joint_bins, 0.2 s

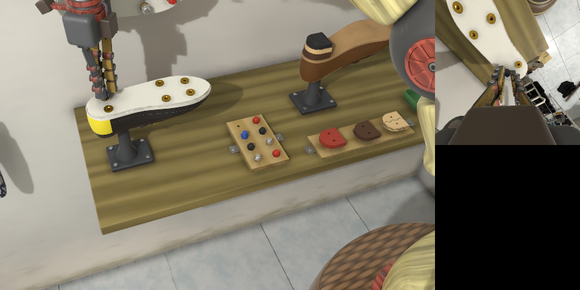R joints -22 32 21 70 1 57 151, 681 260 196, 0 1 -100, -76 65 0, 14. Torso joints 245. Camera -60 391 787, 61 -32 -72, -45 -89 1

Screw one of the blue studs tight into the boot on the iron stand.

128 128 128 128 128 128 128 44 128
